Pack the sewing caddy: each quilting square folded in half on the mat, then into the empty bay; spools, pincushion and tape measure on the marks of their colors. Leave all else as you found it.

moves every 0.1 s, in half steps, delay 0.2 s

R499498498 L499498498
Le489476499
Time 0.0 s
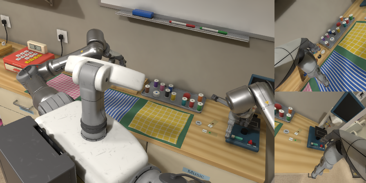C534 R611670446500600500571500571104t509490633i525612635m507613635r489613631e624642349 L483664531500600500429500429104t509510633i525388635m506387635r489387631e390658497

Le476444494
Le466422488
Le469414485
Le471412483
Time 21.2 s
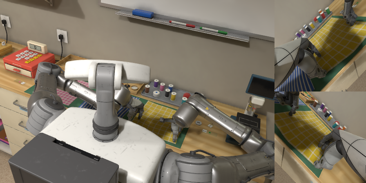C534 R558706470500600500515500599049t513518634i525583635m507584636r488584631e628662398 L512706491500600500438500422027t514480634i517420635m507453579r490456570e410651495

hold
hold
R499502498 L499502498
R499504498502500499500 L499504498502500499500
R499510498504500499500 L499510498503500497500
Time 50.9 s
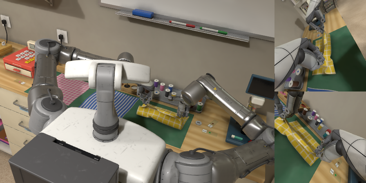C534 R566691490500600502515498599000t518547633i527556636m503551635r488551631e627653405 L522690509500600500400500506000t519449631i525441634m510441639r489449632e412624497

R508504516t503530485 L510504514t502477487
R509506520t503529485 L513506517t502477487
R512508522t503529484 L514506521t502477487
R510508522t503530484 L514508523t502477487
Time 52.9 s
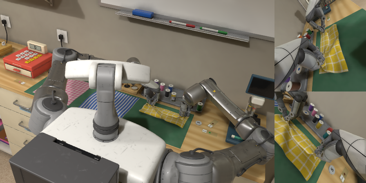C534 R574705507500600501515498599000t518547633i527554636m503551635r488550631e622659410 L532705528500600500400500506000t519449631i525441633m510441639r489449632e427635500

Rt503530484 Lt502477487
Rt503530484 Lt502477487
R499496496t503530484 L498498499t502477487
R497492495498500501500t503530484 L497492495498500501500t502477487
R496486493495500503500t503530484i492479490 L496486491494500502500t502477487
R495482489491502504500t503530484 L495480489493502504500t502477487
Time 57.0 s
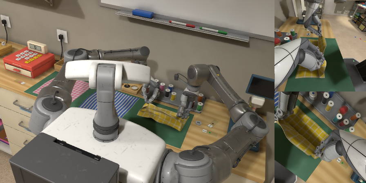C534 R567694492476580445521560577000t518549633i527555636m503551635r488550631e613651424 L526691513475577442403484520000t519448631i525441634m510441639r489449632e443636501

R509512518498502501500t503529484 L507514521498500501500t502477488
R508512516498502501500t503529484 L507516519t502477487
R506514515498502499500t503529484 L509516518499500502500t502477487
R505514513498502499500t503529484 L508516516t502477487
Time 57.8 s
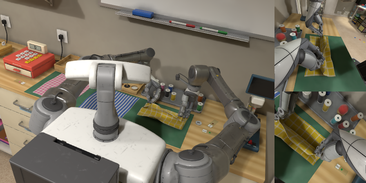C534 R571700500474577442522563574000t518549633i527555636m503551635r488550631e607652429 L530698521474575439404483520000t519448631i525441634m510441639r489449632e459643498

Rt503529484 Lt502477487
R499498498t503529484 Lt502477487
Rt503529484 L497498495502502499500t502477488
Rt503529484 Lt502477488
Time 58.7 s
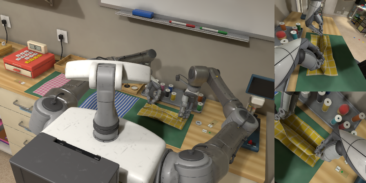C534 R571701500474577441522564574000t518549633i527555636m503551635r488550631e607652429 L530699523473574439404482521000t519448631i525441634m510441639r489449632e462643498

Rt503529484 Lt502477488
Rt503529484 Lt502477488
Rt503529484 Lt502477488
Rt503529484 L499498496t502477487
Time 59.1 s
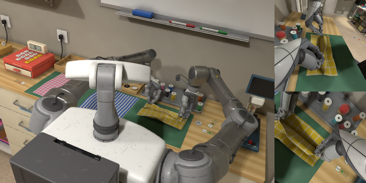C534 R571701500474576441522564573000t518549633i527555636m503551635r488550631e606652429 L530699522473574439404482521000t519448631i525441634m510441639r489449632e462643498

Rt503529484 Lt502477487
R500498500t503529484 L499498498t502477487
R503498503t503529484 L500498500t502477487
R504500507t503529484 L501498502502500499500t502477488
R505502511t503529484 L501500504504500499500t502477488
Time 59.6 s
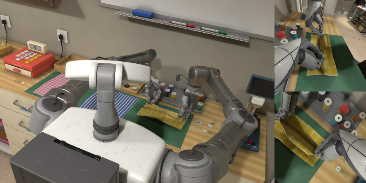C534 R571701501474576441522564573000t518549633i527555636m503551635r488550631e606652430 L530699523473574439404482521000t519448631i525441634m510441639r489449632e463643497

R505502511t503529484 L502500506t502477488
R505500511t503529484 L501500504503500497500t502477487
R504500509t503529484 L501500502t502477487
R502498506t503529484 L498500501t502477487
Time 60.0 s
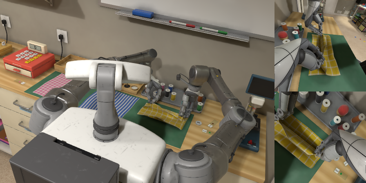C534 R572702503474576441522565573000t518549633i527555636m503551635r488550631e604651431 L531700525474576440404483521000t519448631i525441634m510441639r489449632e466643497

Rt503529484 L499498496502500499500t502477487
Rt503529484 Lt502477487
Rt503529484 Lt502477488
R499500498t503529484 Lt502477488
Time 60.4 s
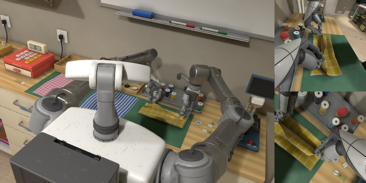C534 R573702505474576441522564573000t518549633i527555636m503551635r488550631e603651432 L532700526474577441403483520000t519448631i525441634m510441639r489449632e466643496

Rt503529484 Lt502477487
Rt503529484 Lt502477487
Rt503529484 Lt502477487
Rt503529484 Lt502477487
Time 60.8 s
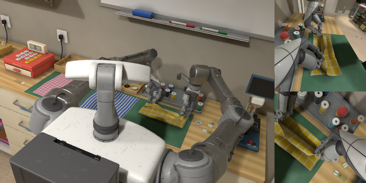C534 R573702505474576441522564573000t518549633i527555636m503551635r488550631e603651432 L532700526474577441403483520000t519448631i525441634m510441639r489449632e466643496

Rt503529484 Lt502477488
Rt503529484 Lt502477488
Rt503529484 Lt502477487
Rt503529484 Lt502477487
Rt502525487i493482492m503492495r500503501 Lt501481490i497512495m496516491r500498500
R499496498502500499500t500508495i497495497m503502498r500507501 Lt499496497i498503498m497505495r500492500
R500496500t497488501i498509500m503515500r500516501 L497496497t497514502i500493501m498491498r500484500
R500496500t497480502i498516500m501515500r500518500 L497496497502500499500t496521504i500489502m498490497r500481501
Rt496477504m501516501 L499496496t496523504i500488502m498488497r500488500
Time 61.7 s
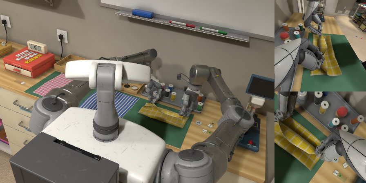C534 R573702505474577441522564574000t518547632i526559636m506558634r488561632e603651432 L532700526475577441403484520000t518454631i525438634m508437637r489438631e467643496

R498496501501500498500t498487502i499509500m500510501 Lt498513502i500493501
R500496500t499496500m500505500 L499496496t499503500i500498500m499497500
R500496500502500499500t500501500 L497496497502500499500i500501500m500500501
hold
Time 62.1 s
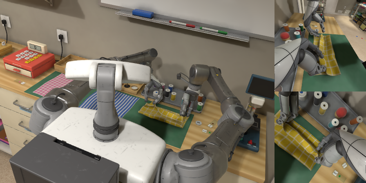C534 R573702506475577442523563574025t515529635i525570636m506571635r488571632e603651432 L532700526475577442403484520027t515471634i525428636m506428635r489429631e467643496

Rt500501500 L497498495t500499500
hold
hold
hold
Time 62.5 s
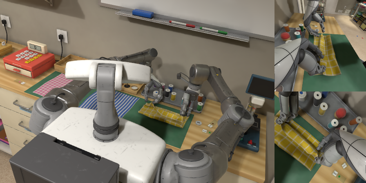C534 R573702506475578442523563574024t515531634i525571636m507571635r488571632e603651432 L532700526475578442403484520024t515470634i525429636m506429636r489429631e467643496

hold
hold
hold
R500496500504500499500 L498496499504498499500e508494498
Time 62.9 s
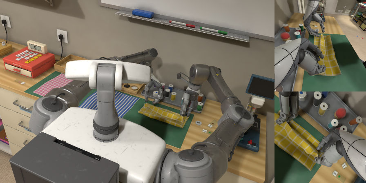C534 R573702506475578442523563574024t515531634i525571636m507571635r488571632e603651432 L532700526475578442403484520024t515469634i525429636m506429636r489429631e467643496

R501494504510500497500 L500494500510498497500
R503492505515498494500 L501490504513498495500
R504492509519496493500 L502490506517498494500
R505490511521496493500 L504490507519496493500
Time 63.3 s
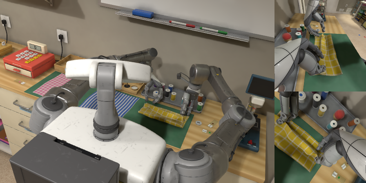C534 R574701507477582447524558578024t515531634i525571636m507571635r488571632e605650431 L532699528477581446403484518024t515469634i525430636m506429636r489429631e463641498

R505490511523498492500 L504492509521496493500
R505490511523498492500e513508486 L503492510521496493500
R505490511521496494500 L502490508519498493500
R504492509517498495500 L502492506515498494500
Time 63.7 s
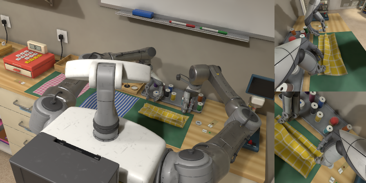C534 R576700511484591462524541588024t515531634i525571636m507571635r488571632e609650427 L534698531482590460402487513024t515469634i525430636m506429636r489429631e454638499

R503496503512500497500 L501494504511498495500
R500496500506500498500
hold
hold
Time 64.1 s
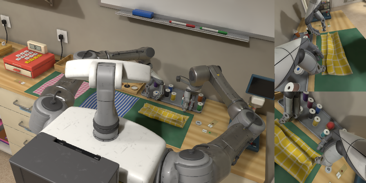C534 R576699512486594469525534591024t515531634i525571636m507571635r488571632e611651425 L534698532485593466401488512024t515469634i525430636m506429636r489429631e450637500

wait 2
L499498498
L500498500
hold
L499498498
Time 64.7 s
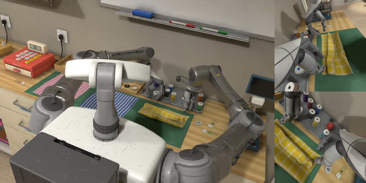C534 R576699512486594469525534591024t515531634i525571636m507571635r488571632e611651425 L534698533485593465401488512024t515469634i525430636m506429636r489429631e451637500

hold
hold
R497498497501500498500t501504500i500496500m500497500r500496500 L498498494504496501500t501497500i500504500m500504500r500504500
R496498493501498498500t501505500i500494500m500494500r500494500 L497498490509492502500t501495500i500505500m500505500r500505500
R493498489503498497500t501505500i500494500m500496500r500494500 L495496487513486503500i500506500m500506500r500505500e470478504
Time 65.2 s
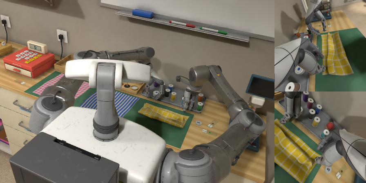C534 R576699512487594469525534591023t515531634i525570636m507571635r488570632e611651425 L535698532485593466401488511023t515469634i525430636m506430636r489430631e450636500

R490498486505498497500t501504500i500494500m500496500r500495500 L494496483517482504500t501496500i500506500m500506500r500505500e464470505
R488498485505498497500t501504500m500496500 L494496479519480503500t501496500r500504500e461466502
R489498482505498497500m500496500 L494500479519478503500t500499500i500501500m500501500
R489498482507498496500t500505499i499496499m500499500 L494498479517476504500t500494499i499504499m500502499
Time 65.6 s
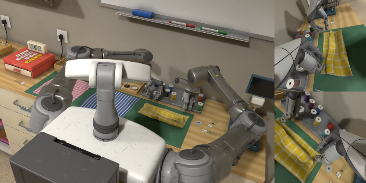C534 R575699510489595472524530592010t516537634i525563636m507565635r488563632e613651423 L534698530486596476401484497010t516463634i525438636m506437636r489437631e441630501

R487500483507498496500t500501500i500500499m500499500 L494500479517476504500t500499500i500501500m500501500
R487500483505498497500m500499500 L496500478517474504500t500499500i500502500m500501500
R487500483505498497500i501502500 L494502479516474504500i500499500
R487500481508498498500 L494504477513474503500i500499500
